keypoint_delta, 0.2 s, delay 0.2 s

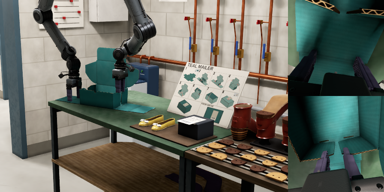R -133 507 2339, -1 100 -1, 48 1 88, 32. L -423 590 2492, 0 100 0, -47 0 -88, 82. Base. Camera 1405, 0 23 97, 100 -1 0

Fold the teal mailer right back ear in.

R506512505493493487484502471 L498510495500500496502500505 B500500500
